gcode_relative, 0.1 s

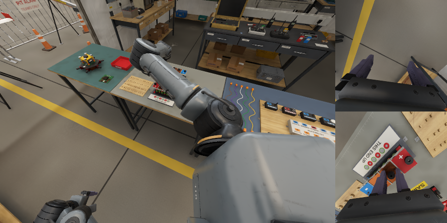R 269 -748 102, 0 0 -100, 60 -80 0, 26. L 534 30 20, 0 0 -100, 0 100 0, 94. Base. Head -85 55. Camera 166 -72 716, 5 -57 -82, -100 -8 0

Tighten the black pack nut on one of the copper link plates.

T1 G91 G1 X0.0 Y0.0 Z0.0 A-0.1 B0.0 C11.1 S26.4
